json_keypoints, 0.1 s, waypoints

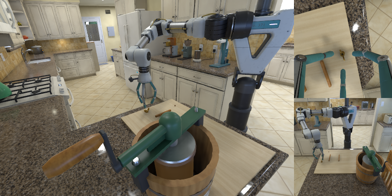R 235 -548 76, 0 0 -100, -97 -23 0, 59, tips 0 -36 200, 31 18 199, -31 18 199. Base. Camera 950 -191 497, -81 -39 -43, -41 91 -6
{"arm": {"points": [235.2, -547.7, 195.6, 274.0, -538.5, 75.7, 196.8, -556.6, 75.5], "thumb": [0.0, -36.0, 199.9], "index": [31.2, 18.1, 199.3], "middle": [-31.1, 18.2, 199.3]}, "base": [0.0, 0.0, 0.000]}

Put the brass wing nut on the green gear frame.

{"arm": {"points": [234.5, -548.6, 180.6, 263.7, -543.8, 60.8, 207.2, -551.4, 60.3], "thumb": [0.0, -23.6, 199.2], "index": [21.2, 11.8, 199.4], "middle": [-21.2, 11.9, 199.3]}, "base": [0.0, 0.2, 0.000]}
